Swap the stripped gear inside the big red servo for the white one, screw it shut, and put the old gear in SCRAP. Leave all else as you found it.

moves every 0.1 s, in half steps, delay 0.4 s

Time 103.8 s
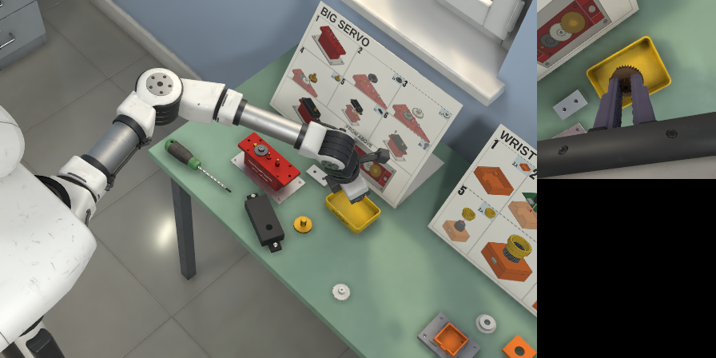C557 R563854470531594514542500409012e457785480

hold
hold
hold
R500500500500500500518
hold
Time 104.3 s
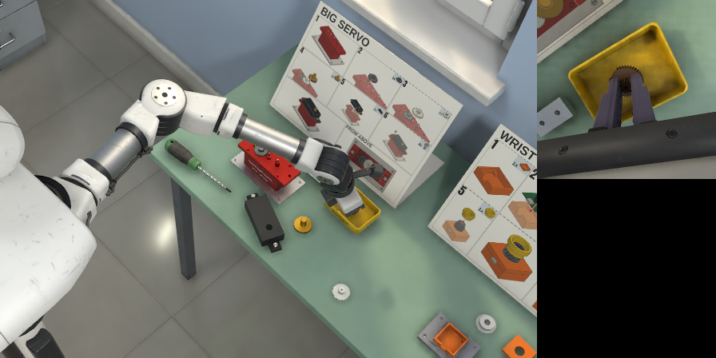C557 R563869471531594514542500409012e458792479

hold
hold
hold
hold
hold
hold
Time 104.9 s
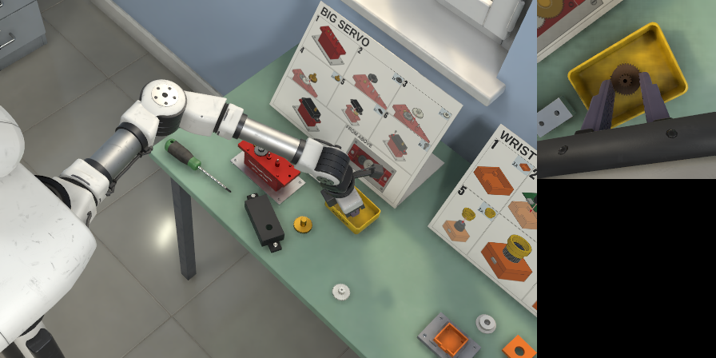C557 R563869471531594514542500409030e458793479

R499460499
R497424491499498501500
R493430466494490505500
R489464439490484510500
R488490415487478512500
R484504402485472514500
R482510396487470515500
R482510396487472515500
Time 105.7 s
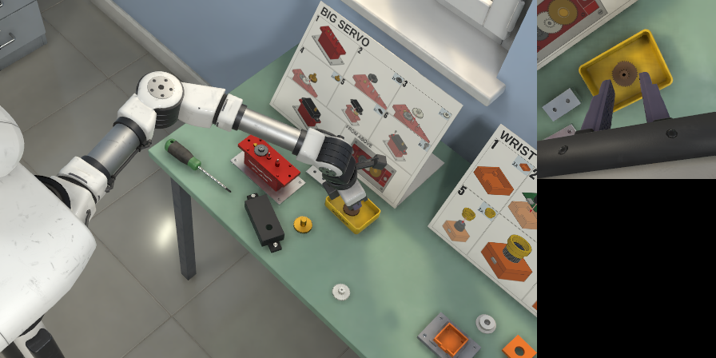C557 R562858468529595514545499411030e458787480

R482510396485472517500
R482510396487470518500
R483510395490470518500
R484508402491472517500
R489504439
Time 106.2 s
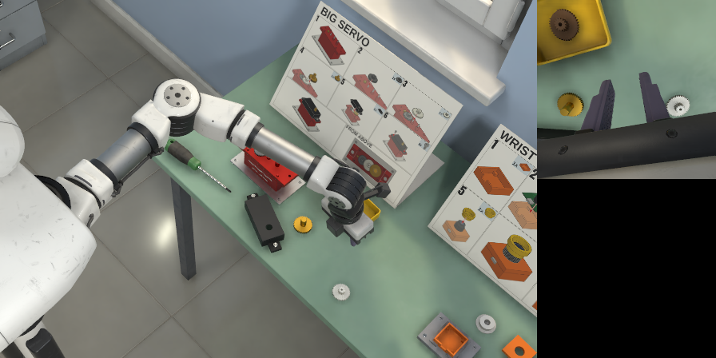C557 R558858442515599507565496425030e467786474

R495502480497494503500
hold
hold
R504530504500502500494
R508560509
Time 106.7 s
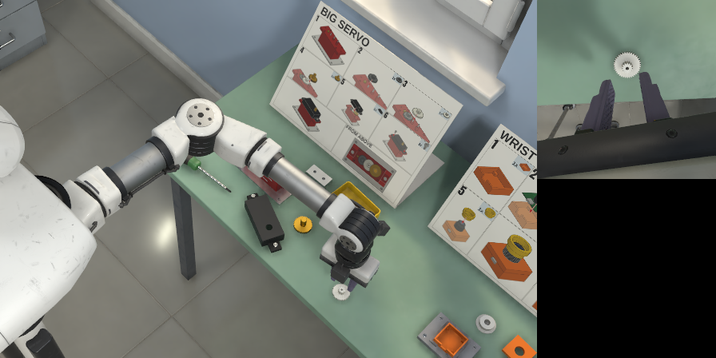C557 R554860418500600501582500442030e478788465

R507562507500500500500
R503542503
R500520500
hold
hold
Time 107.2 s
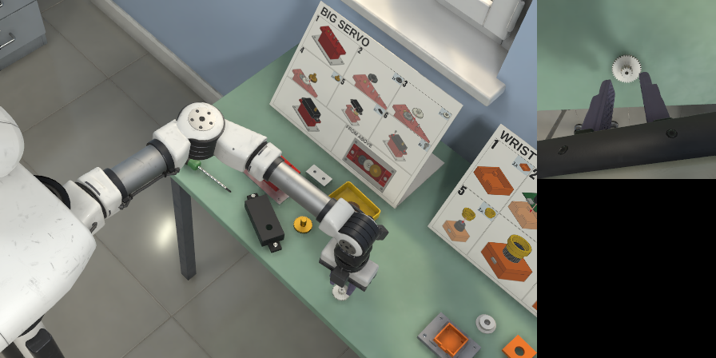C557 R554866418500600500582500443030e478792464

hold
hold
hold
R500500500500500500476
hold
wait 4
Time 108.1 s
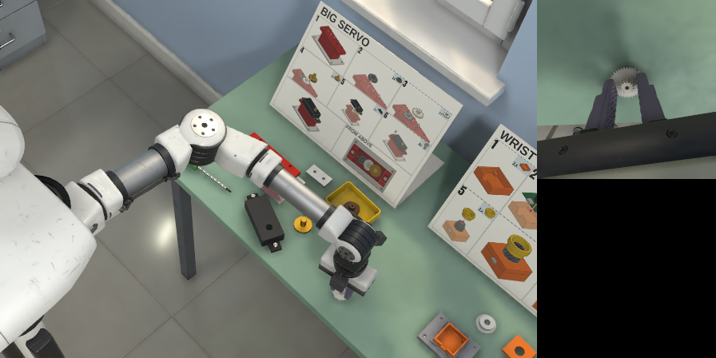C557 R555872419500600500582500443024e478795464

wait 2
R498460504500498500500
R495424513500494500500
R482424536500482500500
R467448558500470500500
R458466578499460501500
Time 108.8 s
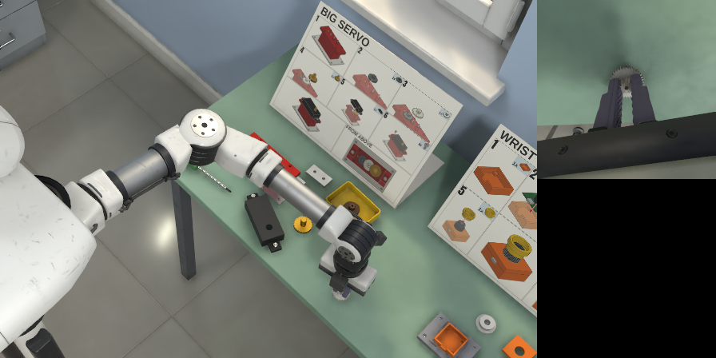C557 R555872419500600500582500443012e478795464

R455474586499454501500
R454476591500452500500e434492546
R454474591500454500500
R452476589499454501500
R452476589499454501500
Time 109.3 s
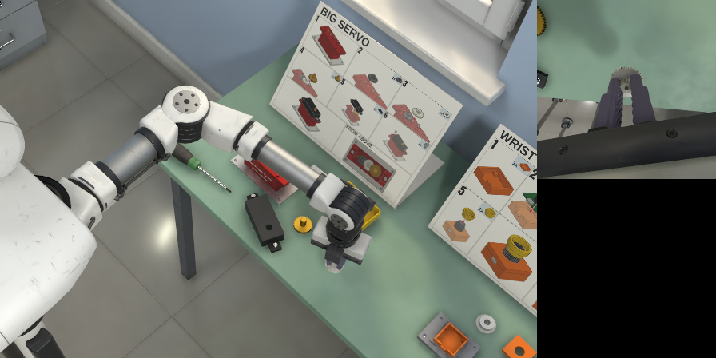C557 R549856430500600500592500461012e469786472

R454476591501452501500
R454476591501452501500
R454480591500454500500
R452484592500454500500
R452490592500454500500
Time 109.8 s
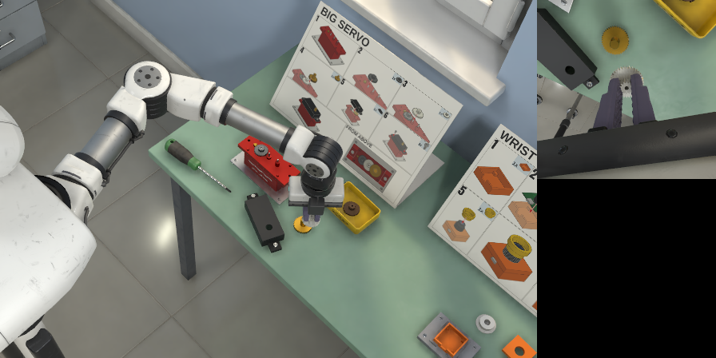C557 R536849454500600500600500504012e450783483

R452494592500454500500
R454498591500454500500
R457504582500458500500
R473520553500474500500
R488532522501488501500
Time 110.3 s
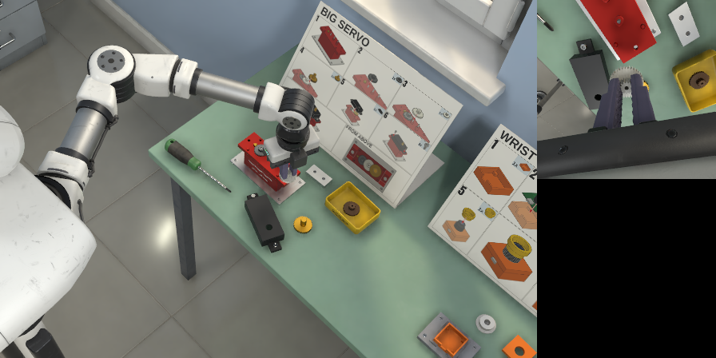C557 R523844479500600500589500546012e433779489

R498524504
R500510500500500500500
hold
hold
R501508501
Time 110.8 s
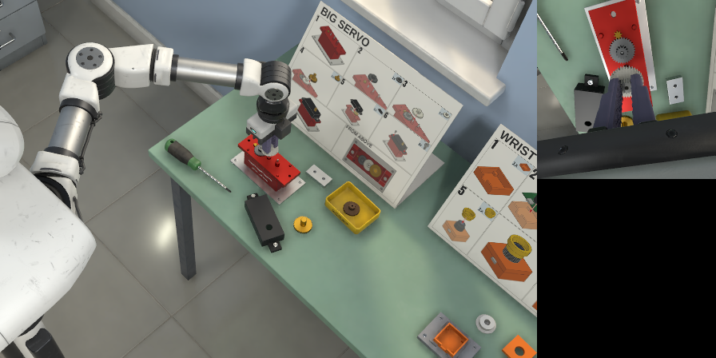C557 R514848496500600500571500570012e425780490

R501518501
hold
R500504500
hold
hold
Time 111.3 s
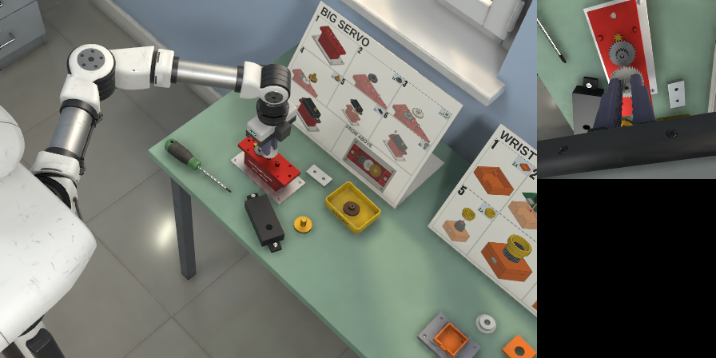C557 R514850496500600500571500570012e425781490

R500514500
R500524500
R500520500
hold
R500504500
hold
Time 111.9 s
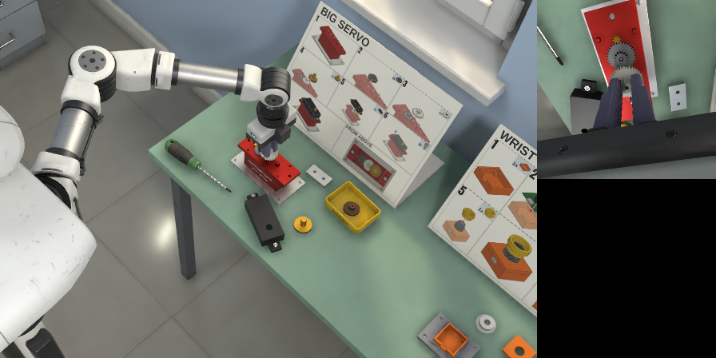C557 R514852496500600500571500570012e425782490

R500504500500500500518
hold
hold
hold
hold
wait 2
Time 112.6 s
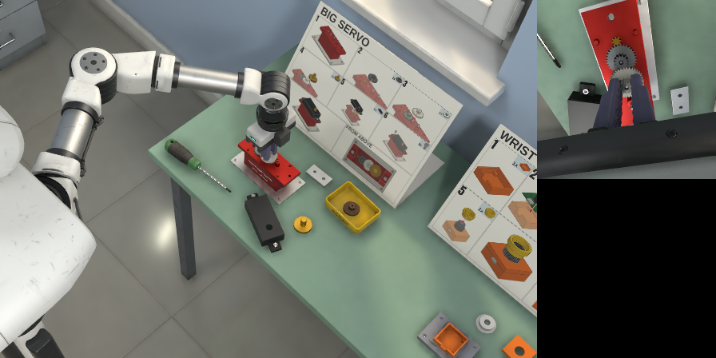C557 R514854496500600500571500570012e425784490

hold
R502466496501504499500
R506434489501514499503
R518442472503536494500e501480499
R527474456506556492500
R534494446509566492500
R534496443512570492500
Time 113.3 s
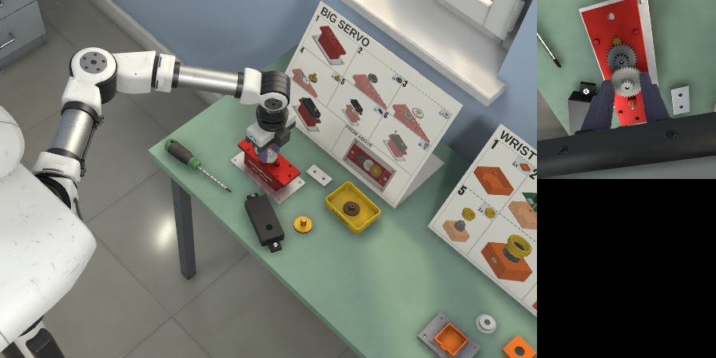C557 R514853496500600500572500569030e425782490

R534496443512572492500
R533496442513570493500
R534498443514570492500
R533500444516570493500
R530508450517570495500
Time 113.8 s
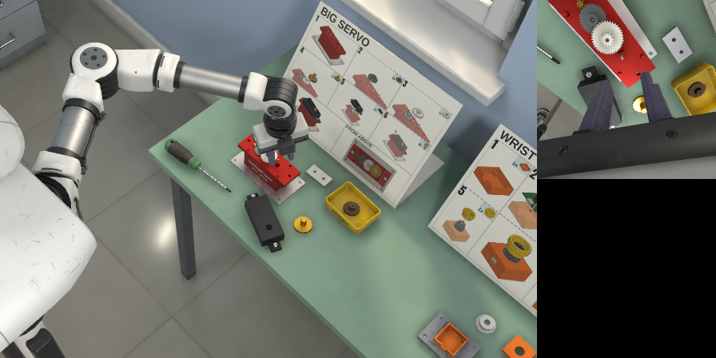C557 R521844484508600505596491527033e427779490

R527520456520570495500
R524534461523570495500
R521544467523568495500
R518552472523568498500
R516552476523562498500
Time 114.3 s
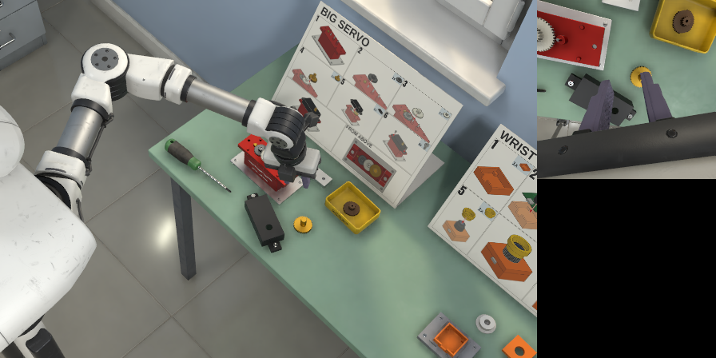C557 R530844470519598510591486461033e433778489

R509532486516540499500
R502510496
R500500500
hold
R500506500
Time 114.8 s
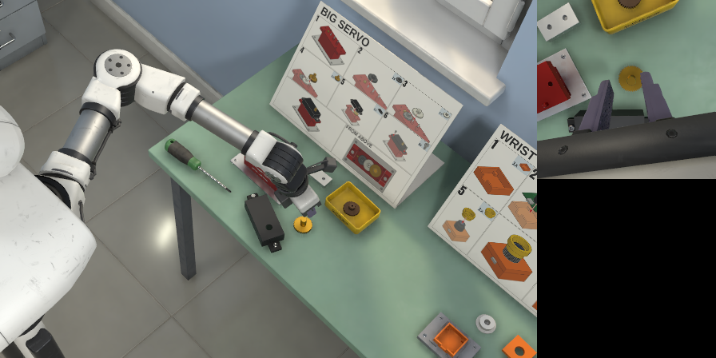C557 R536856461530594515550498413033e437782488

R499528501
R499554501
R499558501
R500544500
R500524500
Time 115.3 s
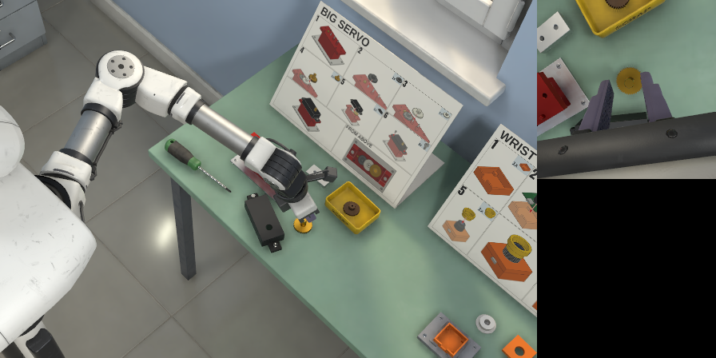C557 R536858461530594515544500410033e438782488

hold
hold
hold
R500500500500500500467
hold
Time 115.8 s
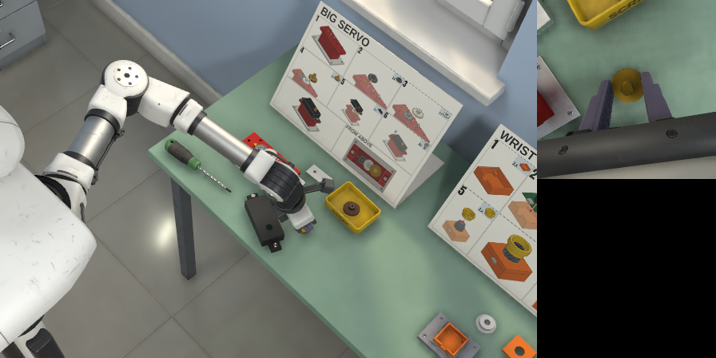C557 R536870461530594515544500410033e439789488

hold
hold
hold
hold
hold
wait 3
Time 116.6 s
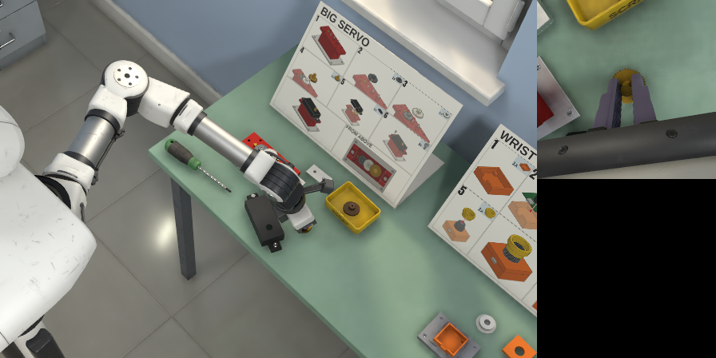C557 R536870461530594515544500410013e439789488

R498460504500498500500
R495422510
R488410525500494500500
R479420539500488500500
R474430554500484500500
R470440561500484500500
R464456570500484500500
R462470577500482500500
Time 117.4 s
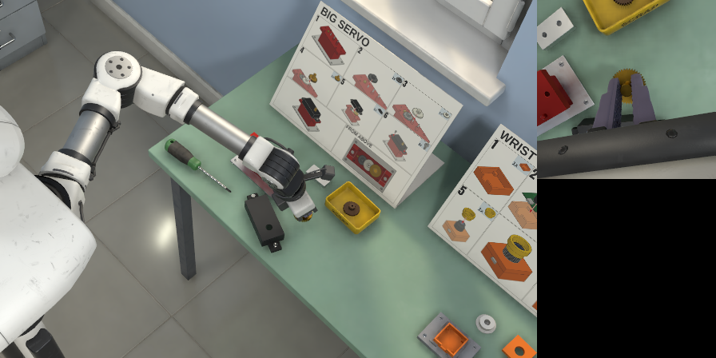C557 R535857463530594516546500411013e436782488

R461482581500482500500
R462494577500486500500
R474512552500492500500
R489526524501496501500
R497522506
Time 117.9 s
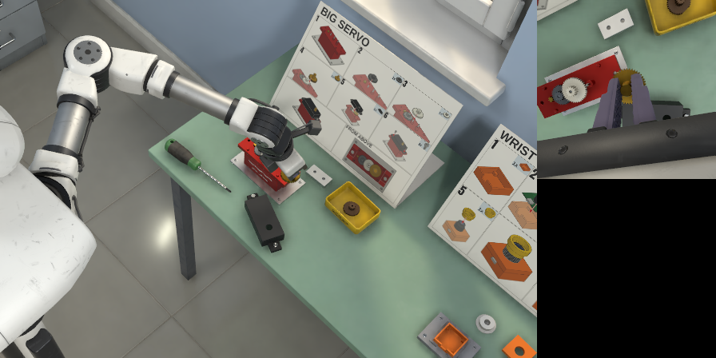C557 R526843481528594520559500419013e423774490

hold
hold
hold
R500504500
R500510500
